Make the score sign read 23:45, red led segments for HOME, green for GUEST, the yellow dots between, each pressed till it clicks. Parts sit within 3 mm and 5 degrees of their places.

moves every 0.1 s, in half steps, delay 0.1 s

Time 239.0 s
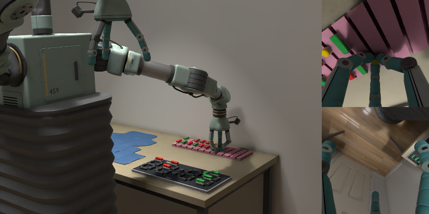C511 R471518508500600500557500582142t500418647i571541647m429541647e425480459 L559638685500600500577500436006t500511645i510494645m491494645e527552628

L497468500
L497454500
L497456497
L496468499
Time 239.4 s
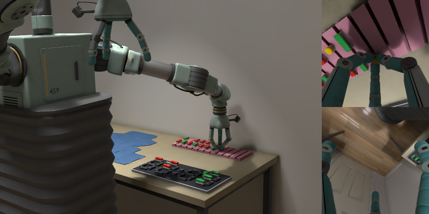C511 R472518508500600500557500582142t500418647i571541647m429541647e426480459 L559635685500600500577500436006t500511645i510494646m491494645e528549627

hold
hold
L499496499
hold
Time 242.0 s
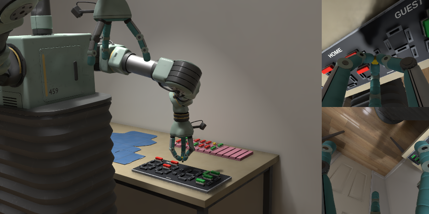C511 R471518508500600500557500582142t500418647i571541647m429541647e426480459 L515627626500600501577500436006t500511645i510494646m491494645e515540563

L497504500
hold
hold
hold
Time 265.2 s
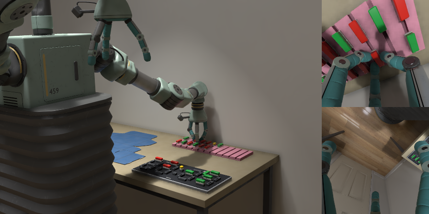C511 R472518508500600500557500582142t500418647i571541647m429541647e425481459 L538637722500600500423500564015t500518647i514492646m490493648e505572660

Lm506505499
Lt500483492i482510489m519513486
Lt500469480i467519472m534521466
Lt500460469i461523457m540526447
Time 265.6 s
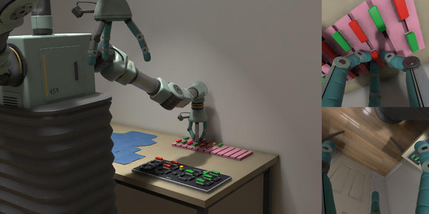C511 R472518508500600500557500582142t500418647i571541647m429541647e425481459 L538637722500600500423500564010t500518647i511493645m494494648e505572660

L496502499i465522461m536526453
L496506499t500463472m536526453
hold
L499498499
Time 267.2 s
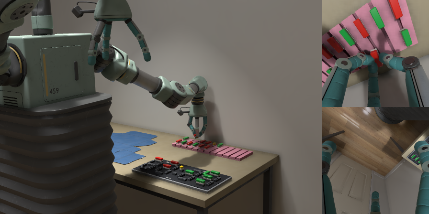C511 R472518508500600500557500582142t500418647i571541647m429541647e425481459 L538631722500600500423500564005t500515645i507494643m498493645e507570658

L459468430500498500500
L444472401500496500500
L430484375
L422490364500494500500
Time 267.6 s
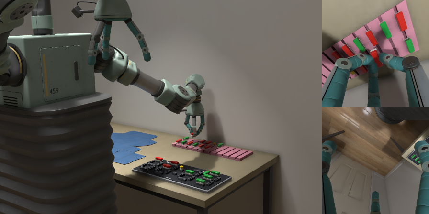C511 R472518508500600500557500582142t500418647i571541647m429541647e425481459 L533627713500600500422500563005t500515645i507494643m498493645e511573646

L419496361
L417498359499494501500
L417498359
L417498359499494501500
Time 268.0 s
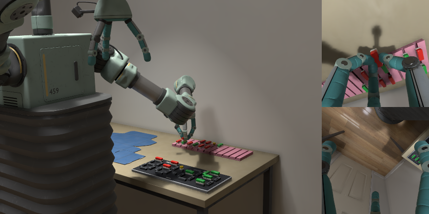C511 R472518508500600500557500582142t500418647i571541647m429541647e426480459 L521626691501600501421500561005t500515645i507494643m498493645e514579622

L417498359499494501500e473518364
L419498361499494501500
L419498361
L422498367499496501500
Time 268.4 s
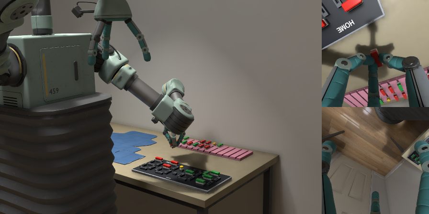C511 R472518508500600500557500582142t500418647i571541647m429541647e426480459 L508626668500600500419500558005t500515645i507494643m498493645e510582600

L431504382499496501500
L444510406499496501500
L464512440
L480512469
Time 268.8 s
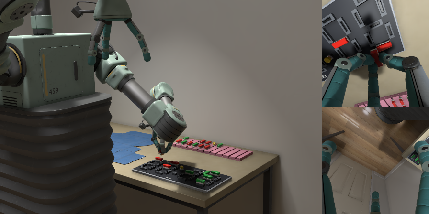C511 R471518508500600500557500582142t500418647i571541647m429541647e426480459 L496627648500600500417500556005t500515645i507494643m498493645e503583580

L493508490
hold
hold
hold
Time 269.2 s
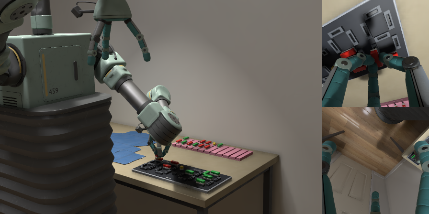C511 R471518508500600500557500582142t500418647i571541647m429541647e426480459 L494629644499600500417500556005t500515645i507494643m498493645e500583576

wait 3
L499498501
hold
hold
L500508503
L501516501500498500500
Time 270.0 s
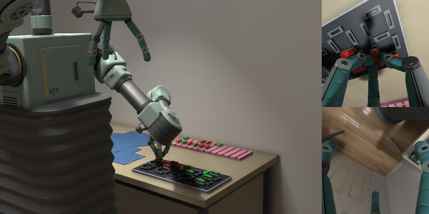C511 R471518508500600500557500582142t500418647i571541647m429541647e426480459 L494629644499600500417500556005t500515645i507494643m498493645e500583576

L500524500
L500524500
L497520500
L499516501
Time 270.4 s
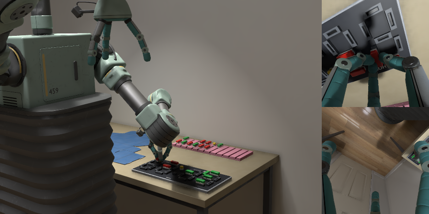C511 R471518508500600500557500582142t500418647i571541647m429541647e426480459 L494633644499600500417499555005t500515645i507494643m498493645e498585576

L499512501
L499510501
hold
hold
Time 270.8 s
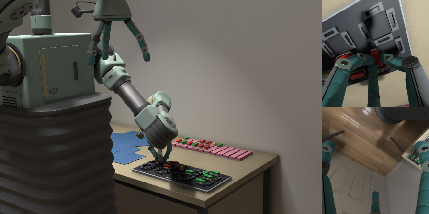C511 R471518508500600500557500582142t500418647i571541647m429541647e426480459 L494635644499600500417499555005t500515645i507494643m498493645e496586576

hold
L499510501
L499520501
L499530501
L499536501
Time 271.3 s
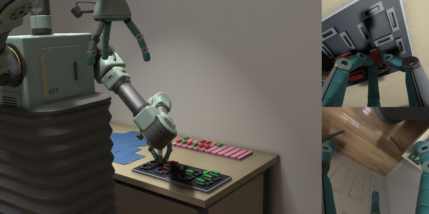C511 R471518508500600500557500582142t500418647i571541647m429541647e426480459 L494636644499600500416499555005t500514645i507494643m498493645e496587576

L500536500
L500532500i465523462
L500520500m535527454
L500506500
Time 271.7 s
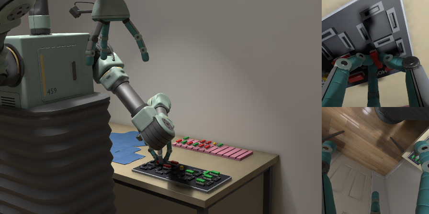C511 R471518507500600500557500582142t500418647i571541647m429541647e426480459 L494637644500600501416499555005t500514644i507493642m499493644e495587576

L500498500
L500494500
L500494500
hold
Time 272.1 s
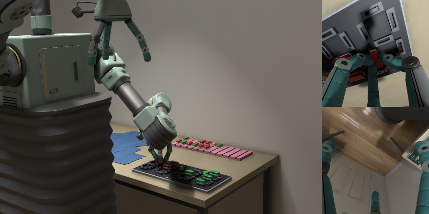C511 R472518508500600500557500582142t500418647i571541647m429541647e426480459 L494636644499600500416499555005t500514645i507493643m499493644e495587575

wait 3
Lt500472482i471519473m530522468
Lt500490495i489507493m512509491
Lt500501500i500500501m499500500
L500494500t500502500i501499500m499499500
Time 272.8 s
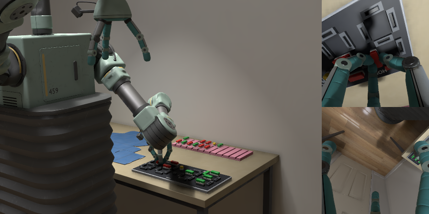C511 R471518508500600500557500582142t500418647i571541647m429541647e426480459 L494636644499600500417499555006t500515645i508493643m498492645e495587576

L499478501t500502499i502498500m498499499
L500462503t500502499i503498499m498499499
L510452516t500505500i506498501m489496500
L522454531t500506501i507498502m488497501
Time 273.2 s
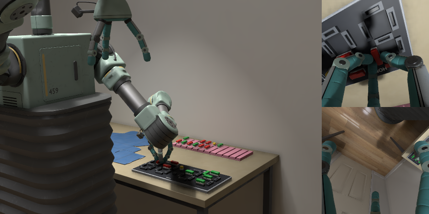C511 R471518508500600500557500582142t500418647i571541647m429541647e426480459 L495634644499600500417500555012t500518645i510492643m495491645e497585576

L549468564500502500500t500502501m489498501
L573480594500504500500i504498502m493500501
L594492618500506500500i503499502
L602496629500506500500i502499501
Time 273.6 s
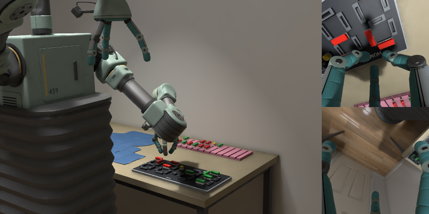C511 R471518508500600500557500582142t500418647i571541647m429541647e426480459 L501628652499600500417500556025t500522646i517490645m483488646e505582584

L605496632501506499500
L604496634501506499500e532488632
L604496631501506499500e525484636
L605496632500508497500
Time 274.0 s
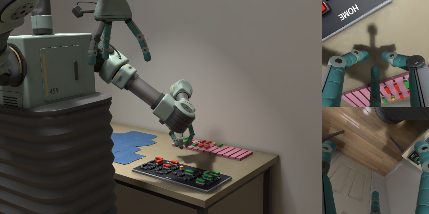C511 R472518508500600500557500582142t500418647i571541647m429541647e426480459 L519628673499600500419499559027t500522646i519489646m482489646e513580605

L607496631
L605496629500506497500
L597504621501506499500
L586510607
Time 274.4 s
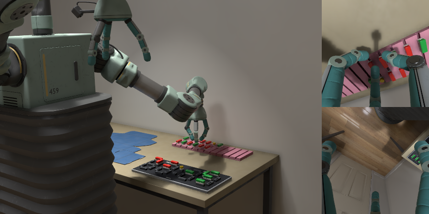C511 R472518508500600500557500582142t500418647i571541647m429541647e426480459 L537628695499600499421500562027t500522646i519489646m481489646e516575630

L563514578503504497500
L541514550501502496500
L518510524
hold
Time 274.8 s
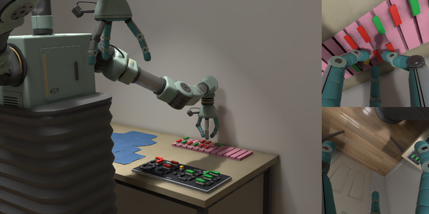C511 R472518508500600500557500582142t500418647i571541647m429541647e425481459 L549630710499600500423499564027t500522646i519489646m481489646e513569650

hold
hold
hold
hold
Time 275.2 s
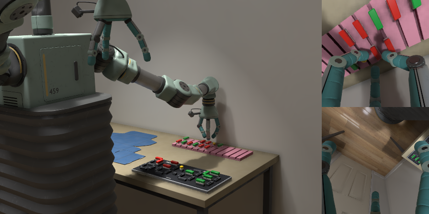C511 R472518508500600500557500582142t500418647i571541647m429541647e425481459 L550631711500600500423500564027t500522646i519489646m481489646e512568652

hold
hold
L497496497
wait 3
L500512497
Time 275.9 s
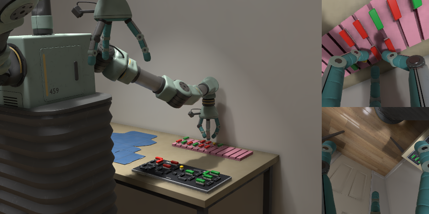C511 R472518508500600500557500582142t500418647i571541647m429541647e425481459 L550631711500600500423500564027t500522646i519489646m481489646e512568652

L501528496
L501536496
L500530497
L499516499500500500500
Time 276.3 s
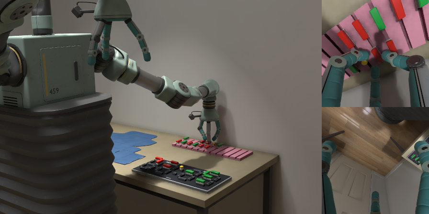C511 R472518508500600500557500582142t500418647i571541647m429541647e425481459 L550635711500600500423500564027t500522646i519489646m481489646e511569653

hold
hold
hold
Lt500497500i497502500m503502500
Lt500496500i496503500m504503500
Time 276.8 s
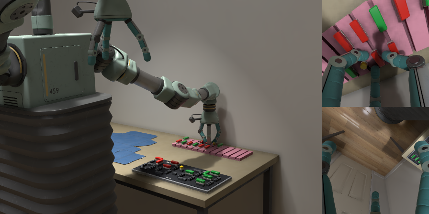C511 R472518508500600500557500582142t500418647i571541647m429541647e425481459 L551637711499600500423500564027t500522646i519489646m481489646e510570654

hold
Lt500496500i496503500m504503500
Lt500496500i496502500m504502500
Lt500501500i496502500m504502500
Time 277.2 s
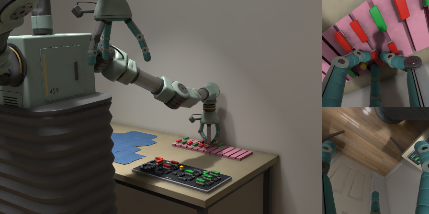C511 R472518508500600500557500582142t500418647i571541647m429541647e425481459 L551637711499600500423500564019t500518646i515491647m485491647e510570654

Li495503500m499500500
Li495504500m499500500
Lt500491497i491506495m510506495
Lt500476487i475515479m528517479
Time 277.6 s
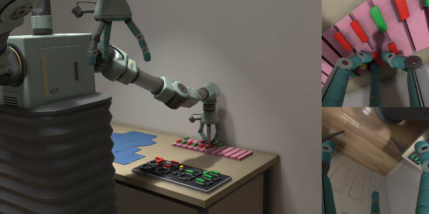C511 R472518508500600500557500582142t500418647i571541647m429541647e425481459 L551637711499600500423500564016t500519646i511493647m486492647e510570654

Lt500464476i464522461m539523461
Lt500462470i465524458m535523460
L497498500t500464472i465523458m535523459
L497502500t500465474
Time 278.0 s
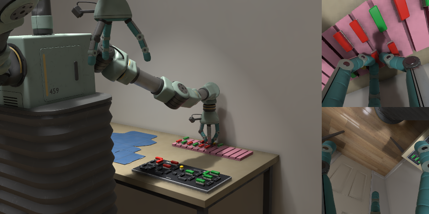C511 R472518508500600500557500582142t500418647i571541647m429541647e425481459 L551637711499600500423500564005t500515645i505494644m495494643e510570654

L497508500
hold
L497500497m534524460
L497488497
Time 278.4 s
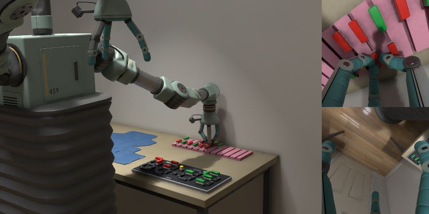C511 R471518508500600500557500582142t500418647i571541647m429541647e425480459 L551638711500600500423500564005t500515645i505493644m495493643e509570655

L497476497
L497460500
L496450499
L496458499
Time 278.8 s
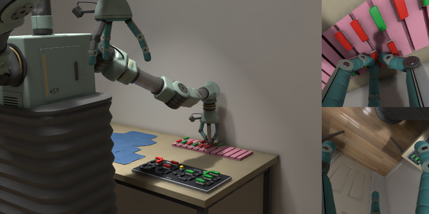C511 R472518508500600500557500582142t500418647i571541647m429541647e426481459 L551636711500600500423500564004t500515645i505493644m495493643e511569654

hold
hold
hold
hold
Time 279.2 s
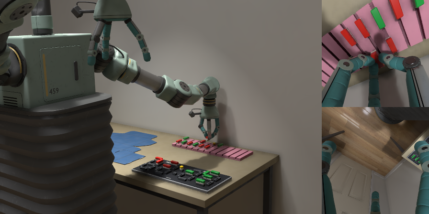C511 R471518508500600500557500582142t500418647i571541647m429541647e425481459 L551631711500600500423500564004t500515645i505493644m495493643e512568652

hold
L489484483
L479472465
L464468429
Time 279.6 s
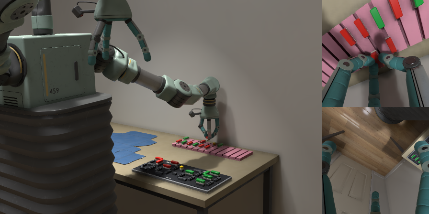C511 R472518508500600500557500582142t500418647i571541647m429541647e425481459 L550631711499600500423500564004t500515645i505493644m495493643e512568652

L447474401500498500500
L436484375
L426492362
L423496357
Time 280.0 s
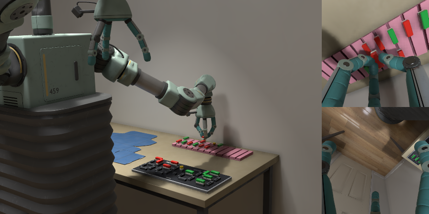C511 R472518508500600500557500582142t500418647i571541647m429541647e425481459 L544627697500600500423500563004t500515645i505493644m495493643e516573633

L422498355499498501500
L422498355
L423496354499498501500
L423498354499498501500
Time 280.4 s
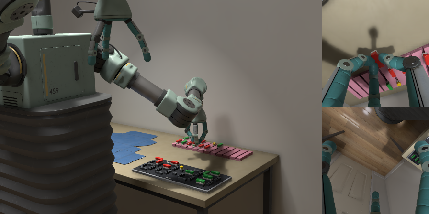C511 R472518508500600500557500582142t500418647i571541647m429541647e426480459 L532626674500600500422500563004t500515645i505493644m495493643e515578607

L423498354
L423498357499498501500
L425498361
L433502378500498500500
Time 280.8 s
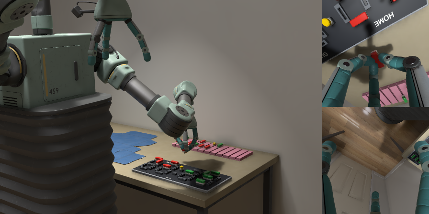C511 R472518508500600500557500582142t500418647i571541647m429541647e426480459 L519626650500600500422500562004t500515645i505493644m495493643e507579583

L446508399500498500500
L464512435
L480514466
L492510489499500501500
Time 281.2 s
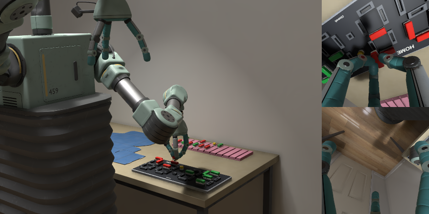C511 R471518508500600500557500582142t500418647i571541647m429541647e426480460 L510628632500600500421500561004t500515645i505493644m495493643e495579565

hold
hold
hold
hold
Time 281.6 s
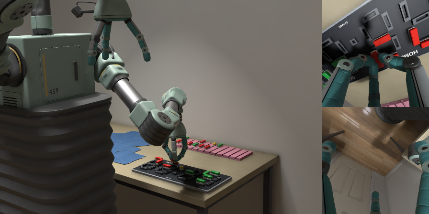C511 R471518508500600500557500582142t500418647i571541647m429541647e426480459 L509629630500600500421500561004t500515645i505493644m495493643e493579563

hold
hold
L500498503
hold
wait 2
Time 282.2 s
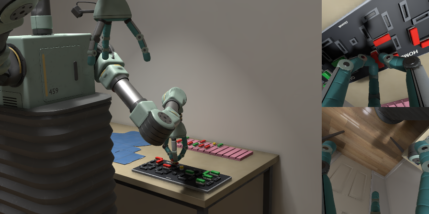C511 R471518508500600500557500582142t500418647i571541647m429541647e426480459 L509629630500600500421500561004t500515645i505493644m495493643e494579564

hold
L500506500500502500500
L503516500500506500500
L503522500e479520501
L500522500
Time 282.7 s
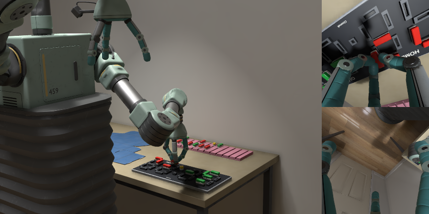C511 R471518508500600500557500582142t500418647i571541647m429541647e426480459 L510631630500600500422500562004t500515645i505493644m495493643e493580564

L500518500500502500500
L500516500
L499514501
L497512500
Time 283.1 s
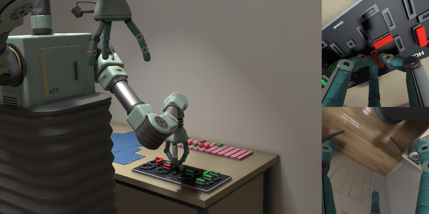C511 R471518508500600500557500582142t500418647i571541647m429541647e426480459 L510634630499600500423500564004t500515645i505493644m495493643e490583564

hold
hold
hold
L499510501
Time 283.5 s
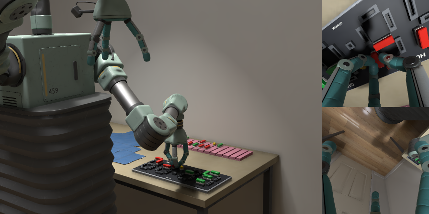C511 R471518508500600500557500582142t500418647i571541647m429541647e426480459 L510635630499600500423500563004t500515645i505493644m495493643e489584564

L499522501
L499530501
L499538501
L500538503
L500534503
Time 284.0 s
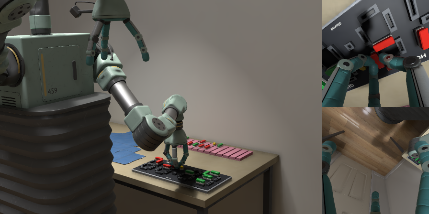C511 R470518507500600500557500582142t500418647i571541647m429541647e426480459 L510636630500600500423500563004t500515644i505493643m496493642e489584565

L501520501i466524459m534524461
L500504500
L500496500
L500492500
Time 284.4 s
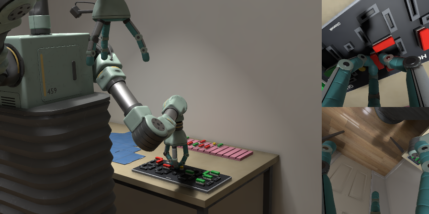C511 R471518507500600500557500582142t500418647i571541647m429541647e426480460 L510637630500600500423499563004t500514644i505493643m496493642e489584565

L500492500
hold
hold
hold
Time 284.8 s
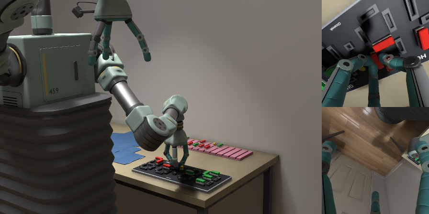C511 R472518508500600500557500582142t500418647i571541647m429541647e426480459 L510636630499600500423499563005t500514644i505493644m496493643e489584564

Lm534524460
hold
Lt500481489i479515482m520514483
Lt500499500i499500500m501500500
Lt500501500i501499500m499499500
Lt500502500i502499500m498498500
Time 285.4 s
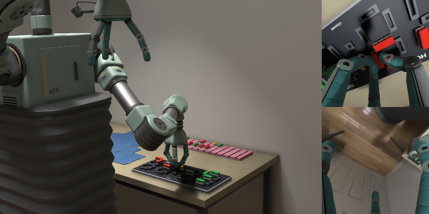C511 R471518508500600500557500582142t500418647i571541647m429541647e426480459 L510636630499600500423500563006t500516645i505493644m495493643e489584564

L499488501t500502499i502499499m498499499
L499470501t500505500i508496501m492497501
L503454511t500507500i510496501m490497502
L513452524t500506501i510497502m490497503
